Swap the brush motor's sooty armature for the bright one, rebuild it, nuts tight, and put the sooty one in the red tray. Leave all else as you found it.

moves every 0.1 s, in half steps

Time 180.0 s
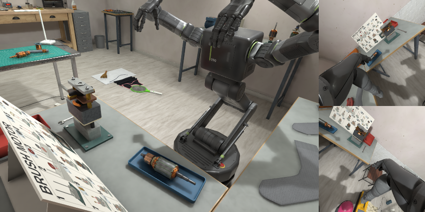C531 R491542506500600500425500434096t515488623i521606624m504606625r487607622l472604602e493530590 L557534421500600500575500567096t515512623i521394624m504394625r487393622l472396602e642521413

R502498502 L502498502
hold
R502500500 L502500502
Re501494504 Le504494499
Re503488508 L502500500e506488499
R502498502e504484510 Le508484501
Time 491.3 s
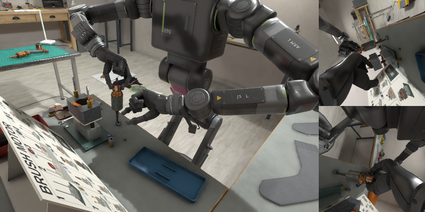C531 R467577409513573433598502521025t514526624i524565626m506565625r490542556l478542551e409534505 L480586374412534467535500406024t515480625i515426625m507456575r490460566l479461560e601541348

Rt503529490
hold
hold
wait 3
R499498504
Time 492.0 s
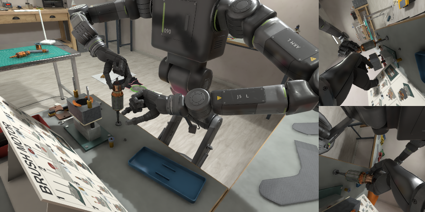C531 R467577410513573432598502521025t515526624i524566626m506565625r490542556l478542551e409534505 L480586374412534467535500406024t515480625i515426625m507456575r490460566l479461560e601541348

R499500506
R499504506
R501504504
R500506502
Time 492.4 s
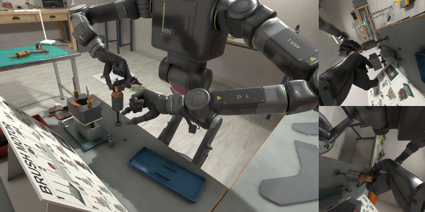C531 R467578410513573433598502521025t515526624i524566626m506565625r490542556l478542551e410534506 L480586374412534467535500406024t515480625i515426625m507456575r490460566l479461560e601541348

R500504500
hold
R500502502
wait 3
R500496500
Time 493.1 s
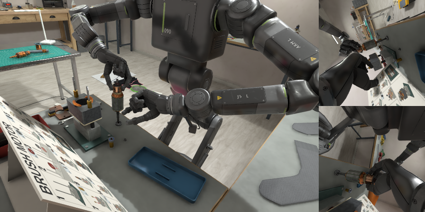C531 R467578410513572432598502521025t514526624i523566626m506565625r490542556l478542551e410535506 L480586374412534467535500406024t515480625i515426625m507456575r490460566l479461560e601541348

R500492500
R500488500
R500484500
R500484502
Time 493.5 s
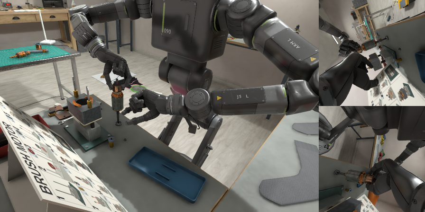C531 R467577410513573433598502521025t515526624i524566626m506565625r490542556l478542551e410534506 L480586374412534467535500406024t515480625i515426625m507456575r490460566l479461560e601541348

hold
hold
hold
hold
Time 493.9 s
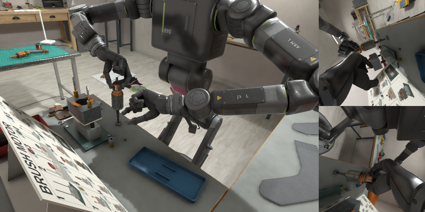C531 R467576410513573433598502521025t515526624i524566626m506565625r490542556l478542551e410534506 L480586374412534467535500406024t515480625i515426625m507456575r490460566l479461560e601541348

hold
hold
hold
hold
R500500502
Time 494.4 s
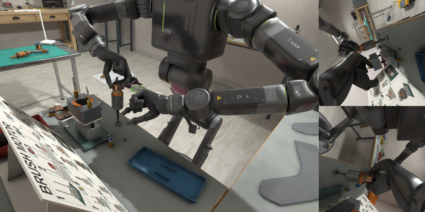C531 R467576410513573432598502521025t515526624i524566626m506565625r490542556l478542551e410534506 L480586374412534467535500406024t515480625i515426625m507456575r490460566l479461560e601541348

R500504502
R500506502
R500504502
R500504502
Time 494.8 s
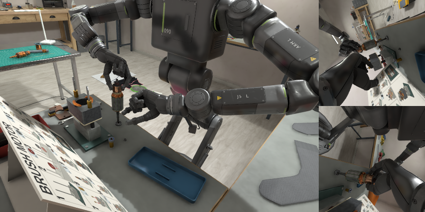C531 R467578410513573433598502521025t515526624i524566626m506565625r490542556l478542551e410535506 L480586374412534467535500406024t515480625i515426625m507456575r490460566l479461560e601541348

R500504502
hold
hold
hold
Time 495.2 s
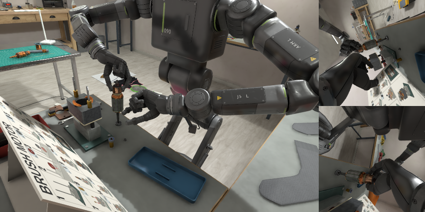C531 R467579410513573432598502521025t515526624i524566626m506565625r490542556l478542551e410535506 L480586374412534467535500406024t515480625i515426625m507456575r490460566l479461560e601541348

L507508519500496502500
L514518540499492504500
L522528559499488504500
L524530565499484506500
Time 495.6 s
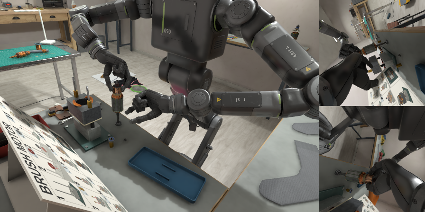C531 R467579410513573433598502521025t515526624i524566626m506565625r490542556l478542551e410535506 L483590381413531462540501408024t515480625i515426625m507456575r490460566l479461560e605550354

L528534573499482506500e540588587
L533542582499480508500e545588606
L533546592500480510500e547590632
L526552597500478510500e544590661
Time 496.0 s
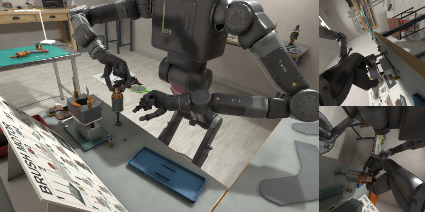C531 R467579410513573433598502521025t515526624i524566626m506565625r490542556l478542551e410535506 L489598397417526451552503414024t515480625i515426625m507456575r490460566l479461560e613568374

L512554591499480508500e530580674
R500496502 L485552571499486504500e498566642
L461548549
L444542529498498500500
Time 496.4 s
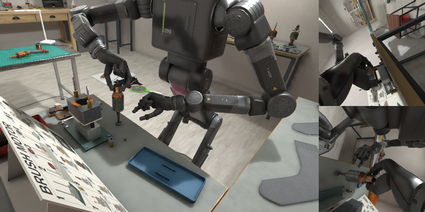C531 R467579411513572432598502521025t515526624i524566626m506565625r490542556l478542551e410535506 L485608409421523444559504419024t515480625i515426625m507456575r490460566l479461560e614581402

L440538520
L442536515
L443532513
L450526504
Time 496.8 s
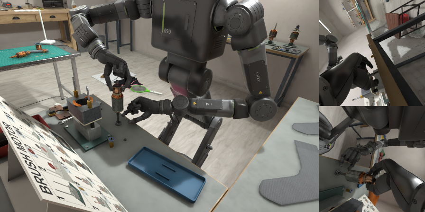C531 R467579410513573432598502521025t515526624i524566626m506565625r490542556l478542551e410535506 L474615412421523443559504419024t515480625i515426625m507456575r490460566l479461560e602589407

L459518494502500500500
L469512485
L475508484
L484508486
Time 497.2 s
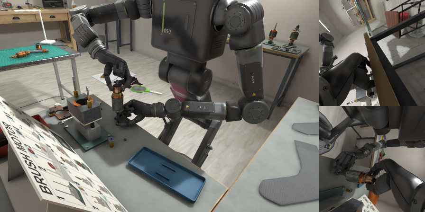C531 R467579410513572432598502521025t515526624i524566626m506565625r490542556l478542551e410535506 L467617410421523443559505419024t515480625i515426625m507456575r490460566l479461560e595591406

L491506491
hold
L500502498t501501500
hold
Lt502501500
Rt501528490i498483494 Lt503499500i500501500
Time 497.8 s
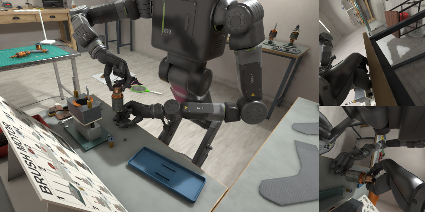C531 R467579410513572432598502521025t515526624i524566626m506565625r490542556l478542551e410535506 L466618410421523443559504419024t513480624i515426625m507456575r490460566l479461560e594592405

Lt502495500i500505500
hold
Lt502495500i500505500
Lt502495500i500505500
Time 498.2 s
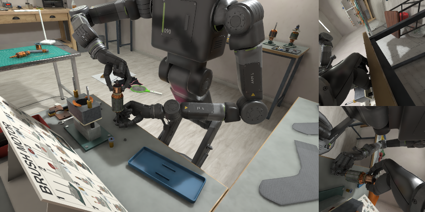C531 R467579410513572432598502521025t515526624i524565625m506565625r490542556l478542551e410535506 L466618409421524443559504419020t513477624i515430626m507456575r490460566l479461560e594592405

Lt502495500i500506500
Lt502495500i500506500
Lt501495500i500506500
Lt502495500i501507500
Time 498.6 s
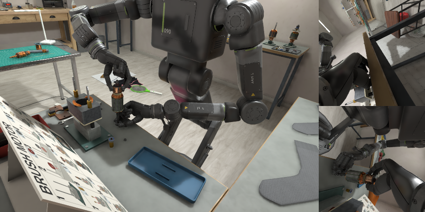C531 R467579410513572432598502521025t515526624i524565625m506565625r490542556l478542551e410535506 L466618409421524443559504419013t513474625i515435626m507456575r490460566l479461560e594592405

Lt502494499i501507498m500500499
Lt503486496i502514495m500500497r500500498l500500498
Lt504477492i504522491r500500497
Lt504476492m500500497l501500497
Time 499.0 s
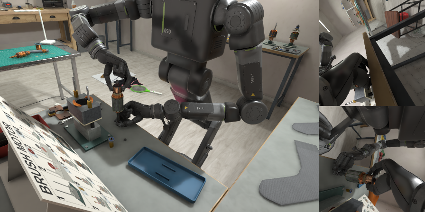C531 R467579410513572432598502521025t515526624i524565625m506565625r490542556l478542551e410535506 L466618409421524443559504419010t513472624i515438625m507456572r490460564l479461558e594592405

Lt504476492i504522491m500500497r500500497
Lm500500497r500500497l501499497
Li503523491m500500497
Lm500500497r500500497l500500498
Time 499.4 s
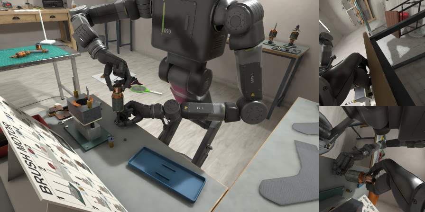C531 R467579410513572432598501521025t515526624i524565625m506565625r490542556l478542551e410535506 L466618409421523444559505419009t513471624i516438625m507456569r490460561l479460555e594592405

Lm500500497l500500498
L500498498t504480494i503520493m500500497r500499497l500500498
L500492498t505477493i504522492m500500497l500499498
L500486500m500500497l500499498
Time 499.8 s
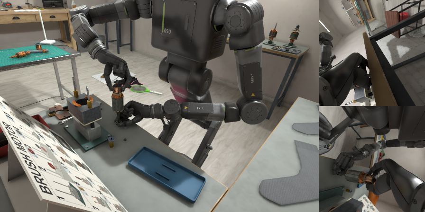C531 R467579410513572432598501521025t515526624i524565625m506565625r490542556l478542551e410535506 L466618409421524443559504419009t514471624i515438625m507456565r490459558l479460553e594592405

L500482500t503484496i503516495m500499498r499499498
L500482500t501491498i501511497m500499498l500499499
L500484498r499499499
L500488500r500498499
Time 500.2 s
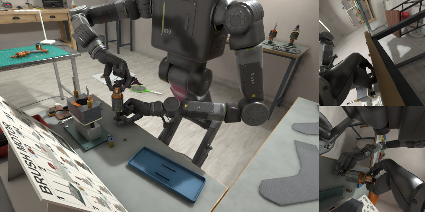C531 R467579410513572432598502521025t515526624i524565625m506565625r490542556l478542551e410535506 L466615409421524443559505419010t515471624i515437626m507455563r490458556l478458551e593591401

L502490500
L502490500
L502492498
L500494498
